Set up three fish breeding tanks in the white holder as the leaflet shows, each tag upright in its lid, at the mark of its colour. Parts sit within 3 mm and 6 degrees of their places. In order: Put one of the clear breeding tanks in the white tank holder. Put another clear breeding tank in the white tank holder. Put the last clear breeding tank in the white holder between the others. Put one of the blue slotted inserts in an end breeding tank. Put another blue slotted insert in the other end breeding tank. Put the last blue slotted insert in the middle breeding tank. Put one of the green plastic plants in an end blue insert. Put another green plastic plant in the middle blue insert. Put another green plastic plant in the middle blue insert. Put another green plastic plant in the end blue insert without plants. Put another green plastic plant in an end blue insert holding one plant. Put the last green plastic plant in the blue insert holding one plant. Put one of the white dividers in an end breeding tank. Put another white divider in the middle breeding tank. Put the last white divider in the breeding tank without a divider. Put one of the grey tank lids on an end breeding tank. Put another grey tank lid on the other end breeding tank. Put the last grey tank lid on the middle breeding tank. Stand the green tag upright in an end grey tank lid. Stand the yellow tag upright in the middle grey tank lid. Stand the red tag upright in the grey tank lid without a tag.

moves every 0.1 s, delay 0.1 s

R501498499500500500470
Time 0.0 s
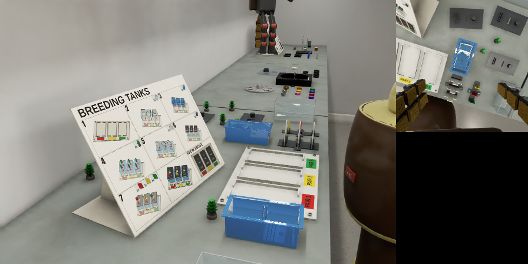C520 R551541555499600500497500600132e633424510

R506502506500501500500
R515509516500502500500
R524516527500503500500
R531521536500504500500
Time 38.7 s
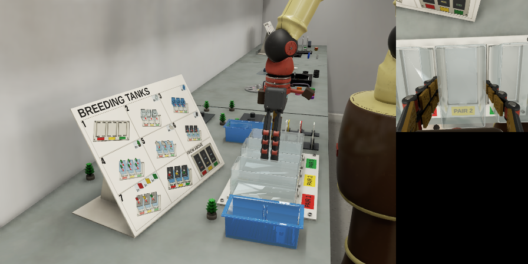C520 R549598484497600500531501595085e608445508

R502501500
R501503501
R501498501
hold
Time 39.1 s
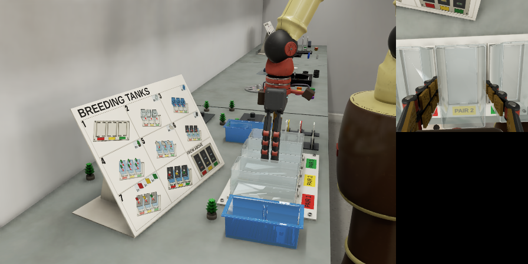C520 R549599483498600499531501595085e607445508

hold
hold
hold
hold
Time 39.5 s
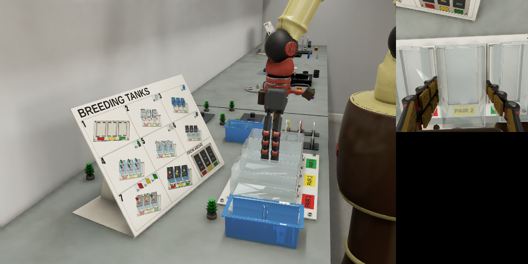C520 R549598483498600500531501595085e608445508

hold
R501496501
R501494501
hold
R500496501500499500500
R499499501
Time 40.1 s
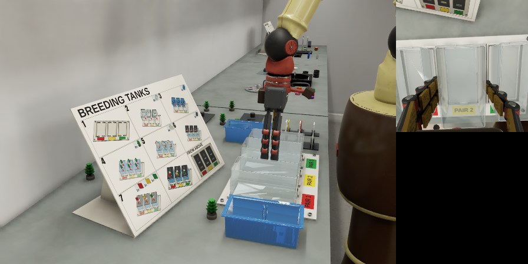C520 R549597483498600500531501595085e608445509

R500501500
R501503500
R502503501
R502497501
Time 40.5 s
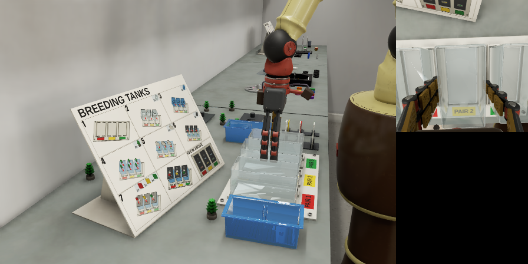C520 R548599483498600500530501595085e607445508

R502497501
hold
hold
hold
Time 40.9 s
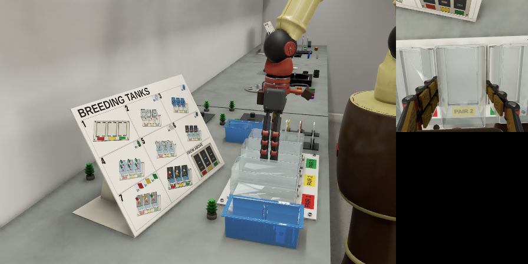C520 R548598483498600500530500595085e607445508

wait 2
R501496501
R501495501
R502495501
R504496502
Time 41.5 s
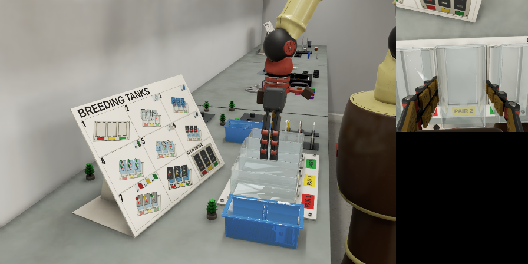C520 R548598484498600500530501595085e608445509

hold
R502498502
R501500501
R501501500
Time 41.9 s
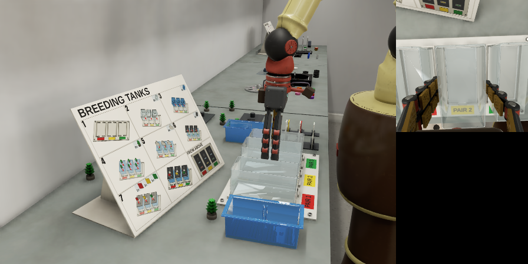C520 R549598484498600500530501595085e608445509

R501502500
R501502501
R502503501
R502503501
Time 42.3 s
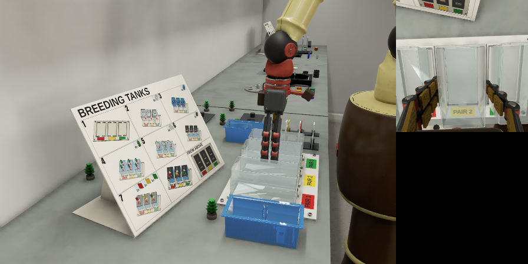C520 R549600484498600500530501595085e607446508

hold
R501498501
hold
hold
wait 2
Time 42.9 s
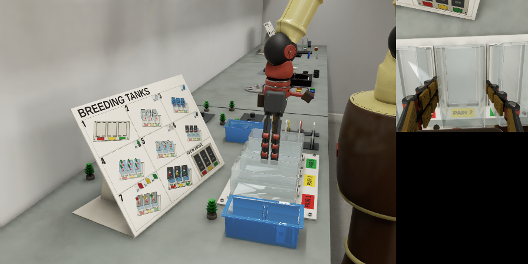C520 R549600484498600500531501595085e607446508

hold
R501498500500500500514
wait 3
R502498501
hold
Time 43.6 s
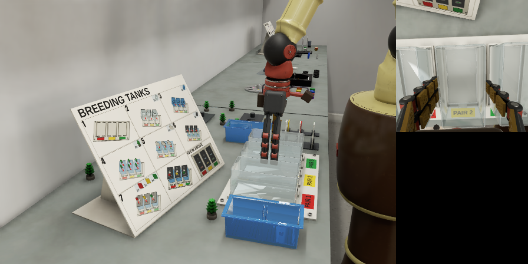C520 R549600484498600500531501595097e607446508

hold
hold
R501483500500500500505
R500468498
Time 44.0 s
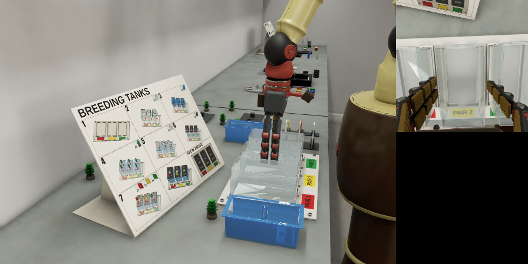C520 R549600484498600500531500595099e607446508

R498456491
R497454482
R491460468500499499500
R487472455
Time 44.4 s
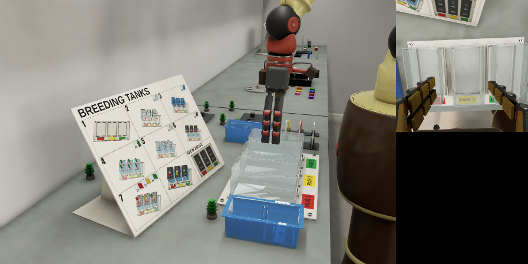C520 R547580476498600500530501595104e616438509

R484486446500499499500
R484496442
R485504441500499500500
R485509441499499500500
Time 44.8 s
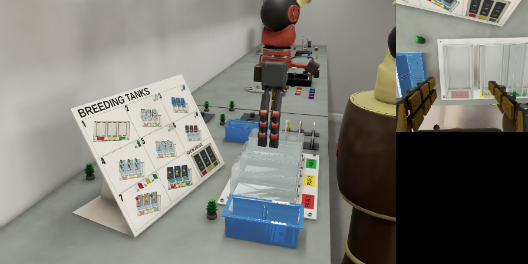C520 R541578451499600501529499596104e610444497

R485513442499499500500
R486516444499499500500
R487522449
R489525457498499500500
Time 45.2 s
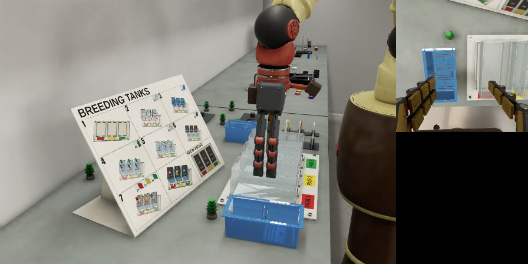C520 R534585427500600502528498596104e601456482

R494526472
R497522486
R501513496
hold
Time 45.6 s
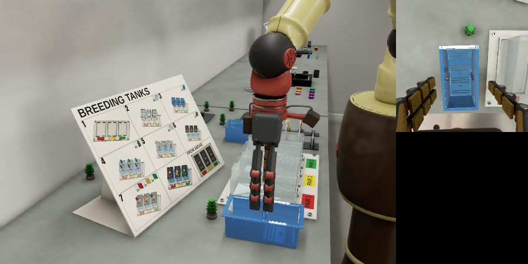C520 R533595418501600501527499596104e597464475

hold
hold
hold
hold
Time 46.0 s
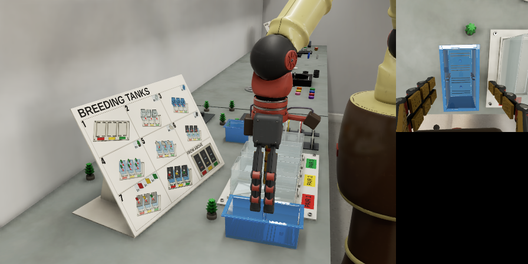C520 R533595418500600500527500596104e597464475

R501498500
R501498500
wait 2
R500506500500500501500
R499514499500501501500
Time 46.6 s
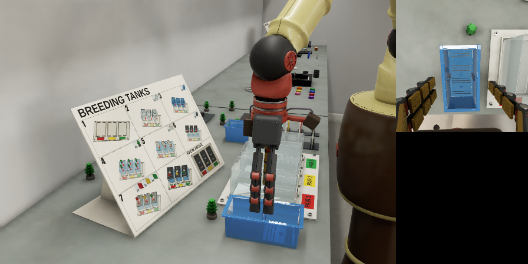C520 R532595418500600500527500596104e597465475

R500518499
R501514499
R502507501
R502500501500500501500
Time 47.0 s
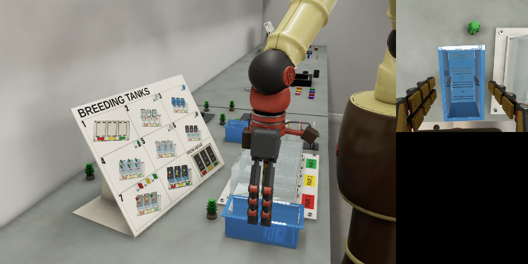C520 R532603417500600500528500596104e595469473

hold
hold
hold
hold
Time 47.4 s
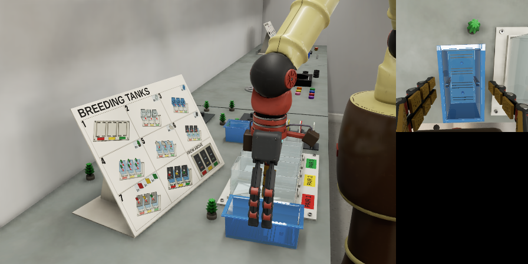C520 R532603417499600500528500596104e595469473

R501498501500500500481
hold
hold
hold
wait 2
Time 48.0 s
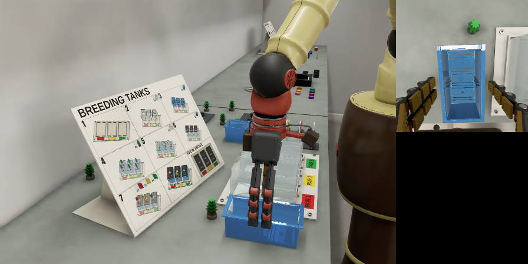C520 R532603417499600500528500596097e595469473

hold
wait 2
R501498501500500500494
hold
hold
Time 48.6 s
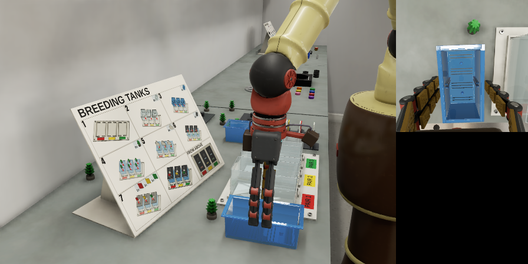C520 R532603417499600500528500596089e595469473

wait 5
R502498501
hold
hold
hold
R502483502
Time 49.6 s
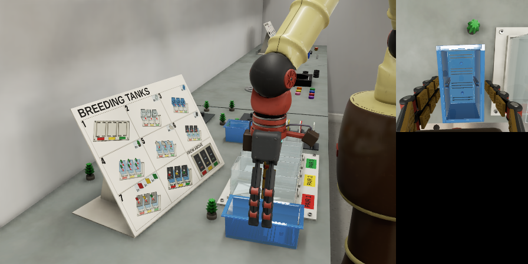C520 R532603418499600500528500596089e595469473

R503467506
R504454515
R507451527500501500500
R509453538
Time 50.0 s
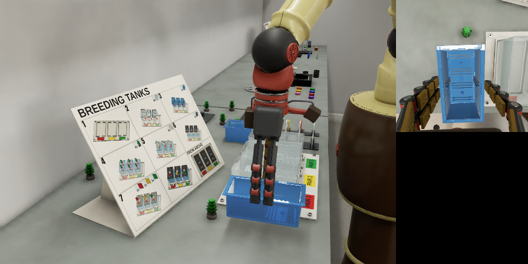C520 R533587424498600500528501596089e601457481

R511460547
R512469552501501499500
R512477552
R511489546501501499500
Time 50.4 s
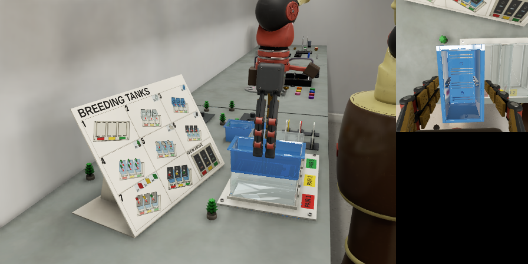C520 R537573445499600499529501596089e609444495

R510501537
R507511524
R503515512
R502510504
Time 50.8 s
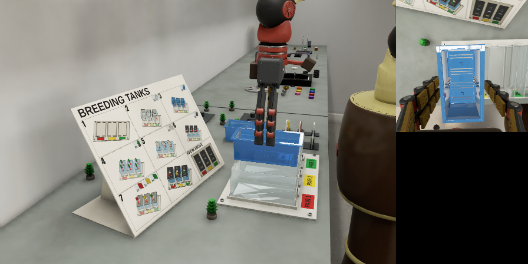C520 R540576456499600500530500595089e611442500

hold
R502497501
hold
hold
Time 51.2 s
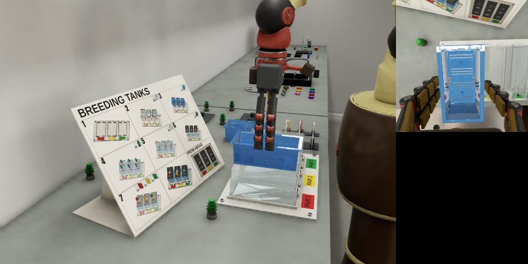C520 R540578456499600500530500595089e610443500

hold
R501499500
R501501500500501500500
R501506500
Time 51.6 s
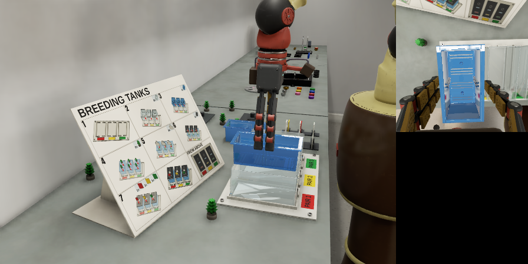C520 R539579456499600501530500595089e609443499

R501511501
R501516501
R501520501
R502522500
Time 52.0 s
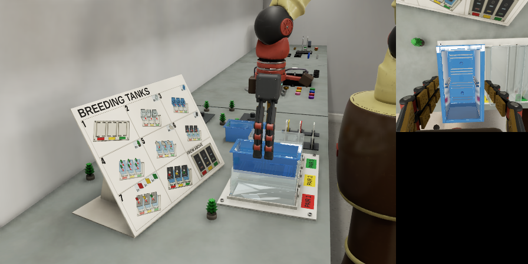C520 R539586456500600501531499595089e606447497

R501521500
R502516501
R502511501
R501504501
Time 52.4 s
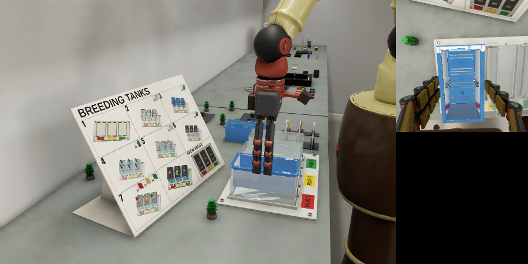C520 R539595456500600501531500595089e603451495

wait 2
R502498500500500500512
hold
R501498501
R501498501
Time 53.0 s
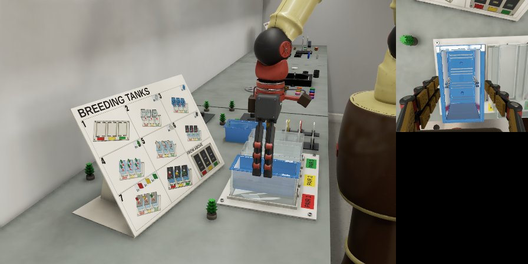C520 R539595456499600501531500595089e602451495

hold
hold
hold
hold
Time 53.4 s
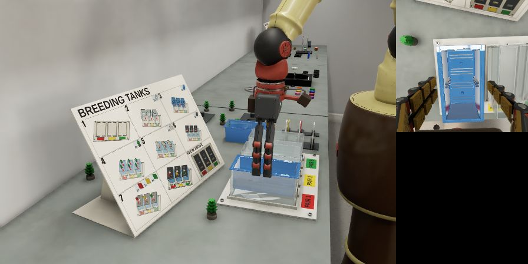C520 R539595456499600501531500595101e602451495

R501484504
R502471509
R502465520
R504469534
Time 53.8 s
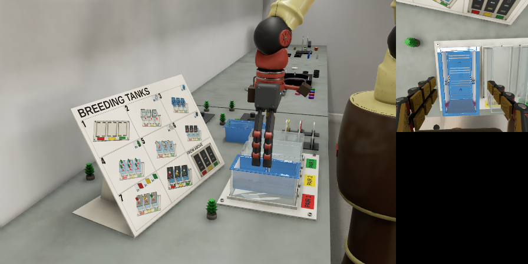C520 R539586460499600500530500595101e607446500

R503476547
R504485556
R504493560
R504498560500499500500
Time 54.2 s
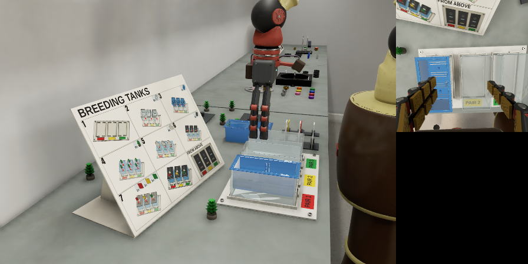C520 R540579480499600500530501595101e612440509

R505501561
R505502561
R505503561
R505504561
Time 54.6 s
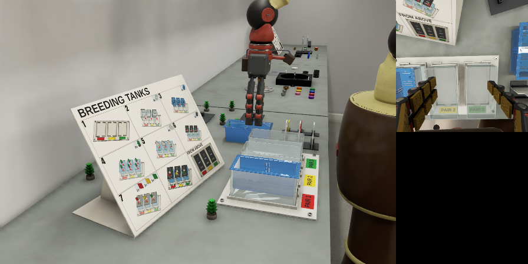C520 R541580509499600499529502596101e615437523

R504504561
R504505561
R504508561
R505511559501499499500
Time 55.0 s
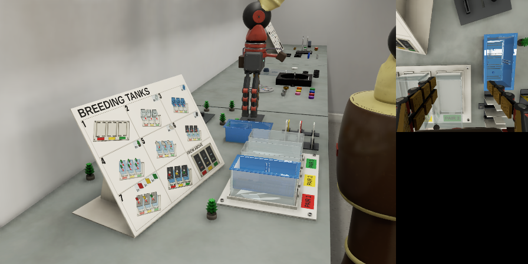C520 R541583535499600499529501596101e614438533

R504516553
R504521545
R503522530
R502520516
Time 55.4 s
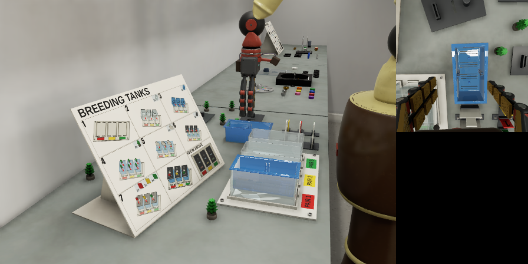C520 R542592554500600499529501596101e608442542

R501512506
R502504502
hold
hold
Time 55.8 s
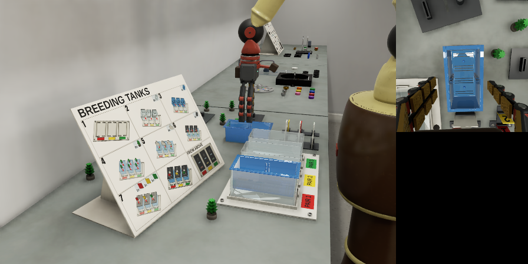C520 R542595556500600500529500596101e606444542

R502507503
R502515505500500501500
R502518504
R501514502
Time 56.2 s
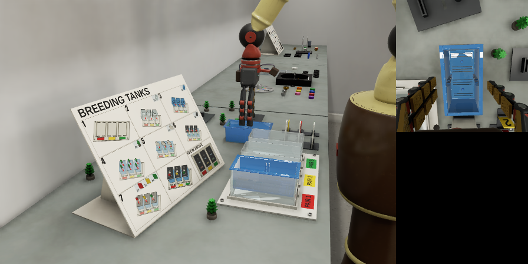C520 R542601557499600500529500596101e603447544

R502507500
hold
R501498500
hold
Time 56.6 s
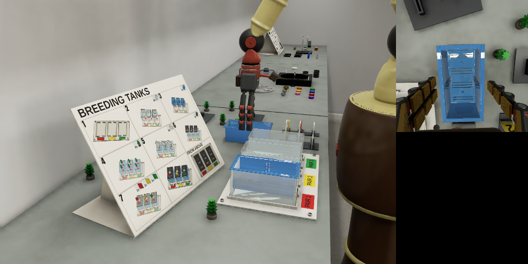C520 R542603557499600500529500596101e601448544

hold
hold
R502498501500500500484
hold
hold
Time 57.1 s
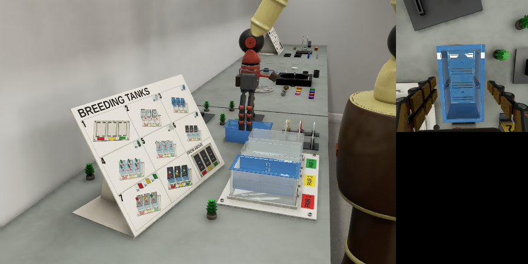C520 R542603557499600500529500596101e601448544

R501499500
hold
hold
hold
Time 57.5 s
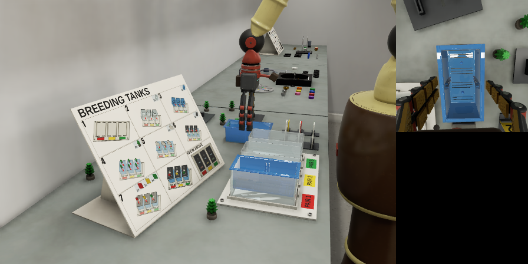C520 R542603557499600500529500596089e601448544

hold
hold
R501498501500500501494
hold
hold
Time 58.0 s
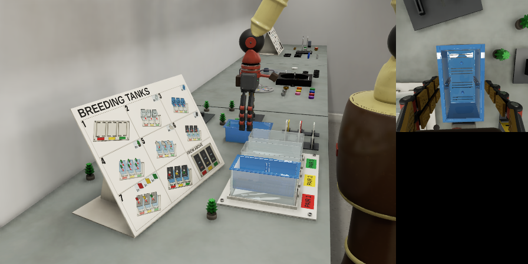C520 R542603557499600500529500596089e601448544

hold
hold
hold
R501485500
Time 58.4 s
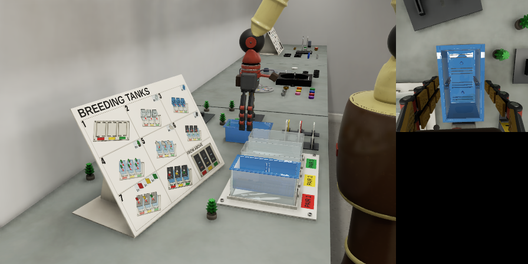C520 R542603557499600500529500596089e601448544

R502470498
R504458491500501500500
R508454482
R510456470
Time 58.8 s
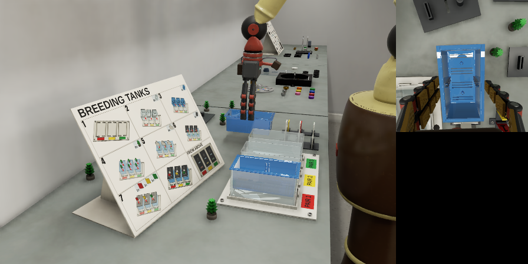C520 R543588553498600500529500596089e613439540

R513462459
R515470452500501499500
R516477449
R517485448
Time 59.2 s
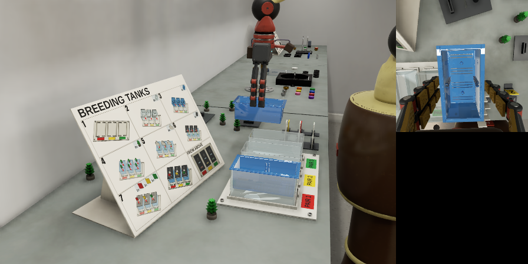C520 R550575533498600502530499595089e626432531

R517490448
R515499455
R512508465498501500500
R508515479
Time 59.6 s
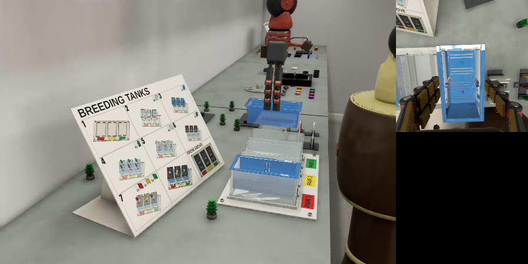C520 R556574514499600501531499595089e630431526

R504515490
R502510497
R502502500500500500500
R502498500
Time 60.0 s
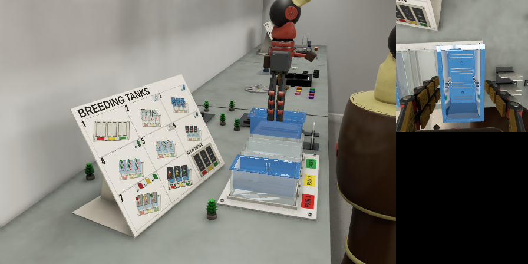C520 R557579511499600500531500595089e627433525

hold
hold
hold
R501499501
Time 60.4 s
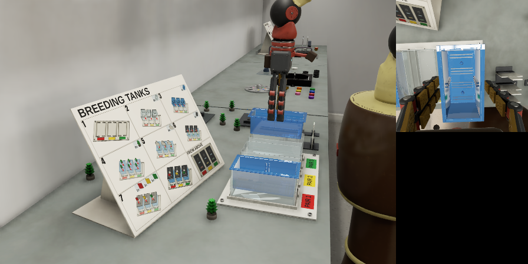C520 R557579511499600500531500595089e627433524

R501499501
hold
hold
R502499501
R502501501499499500500
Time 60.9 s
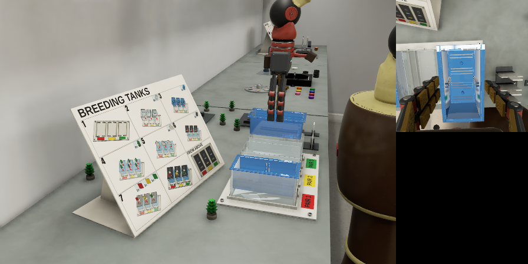C520 R557579511499600500531500595089e627433524

R502506501
R502511501
R501516500
R501520500
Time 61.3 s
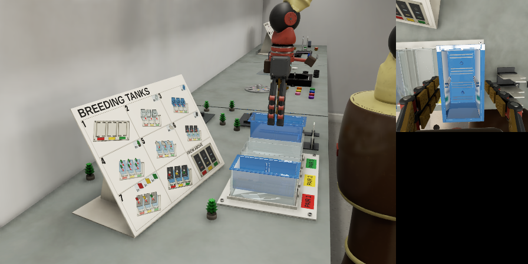C520 R557585511499600500530501595089e623435524

R501522500
R502520501
R502515501
R502510501
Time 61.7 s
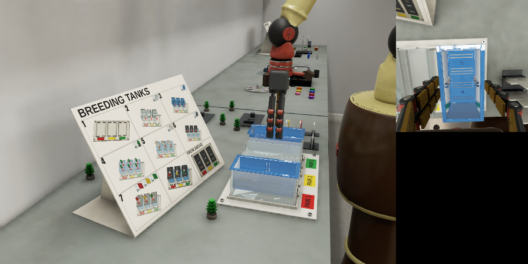C520 R557594511499600500530501595089e616439523

R502504501
hold
hold
R501498501
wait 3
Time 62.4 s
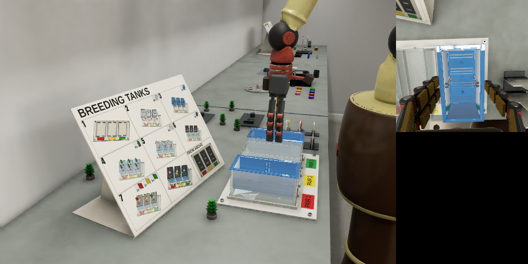C520 R557595511499600500530501595089e615440523

hold
hold
hold
hold
hold
R501498501500500500511
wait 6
